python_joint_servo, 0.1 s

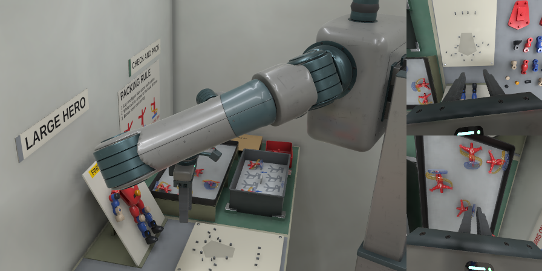R joints 42 20 -60 97 -143 90 -51, 610 -56 101, 24 9 -97, 91 34 25, 13. L joints 63 56 -95 133 -120 81 107, 395 258 149, 0 -1 -100, -47 88 -1, 54. Torso joints 886. Base. Camera -278 1175 907, 51 -75 -41, -82 -57 2
right.servo_j([0.732, 0.346, -1.042, 1.697, -2.503, 1.577, -0.896])
right.gripper.move(0.013)
left.servo_j([1.095, 0.984, -1.650, 2.322, -2.096, 1.408, 1.875])
left.gripper.move(0.054)
torso.move(0.886)
base.move(0.000, 0.000, 0.000)

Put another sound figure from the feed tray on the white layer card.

right.servo_j([0.728, 0.349, -1.045, 1.703, -2.515, 1.569, -0.893])
right.gripper.move(0.000)
